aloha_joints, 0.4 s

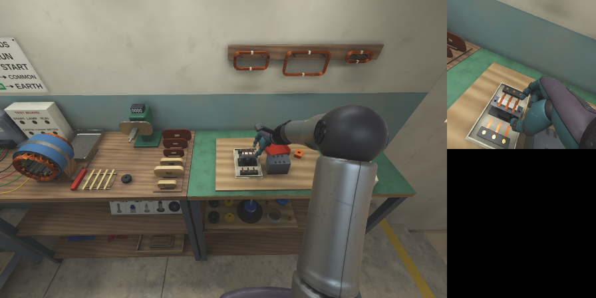R joints 8 41 4 87 -129 -25 136, 672 52 116, -3 34 -94, 100 7 0, 27, tips 15 18 124, 15 77 126, 6 43 74, -10 41 66, -21 39 60. Torso joints 659. Camera 25 158 730, 72 4 -69, 6 -100 0
[0.136, 0.709, 0.076, 1.520, -2.258, -0.436, 2.368, 0.29, 0.015, 0.018, 0.124, 0.015, 0.077, 0.126, 0.006, 0.043, 0.074, -0.010, 0.041, 0.066, -0.021, 0.039, 0.060, 0.659]

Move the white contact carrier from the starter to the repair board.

[0.058, 0.713, 0.035, 1.509, -2.276, -0.412, 2.422, 0.11, 0.016, 0.032, 0.122, 0.016, 0.060, 0.123, 0.006, 0.043, 0.072, -0.010, 0.041, 0.064, -0.021, 0.040, 0.058, 0.659]
